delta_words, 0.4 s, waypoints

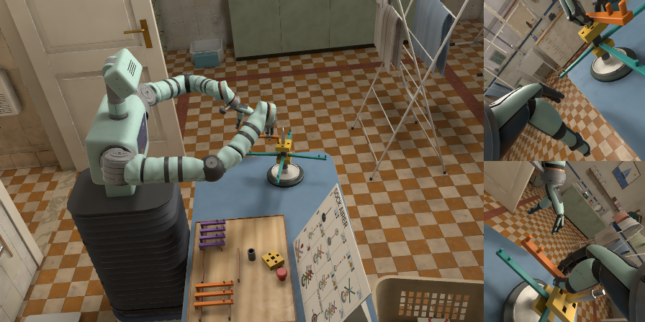R 0 1053 1503, 1 100 3, 20 -3 98, 7, tips 13 30 104, 20 50 105, 6 49 105. L -87 1106 1669, 0 100 0, -100 0 -2, 81, tips 13 10 103, 18 -89 104, 3 -90 105. Base. Camera 1256, -6 61 79, 99 10 0

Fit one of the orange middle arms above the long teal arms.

R right 1 down 3 cw 1 close 7t501515495i499494498m499492496 L right 0 tipaway 0 B500500500
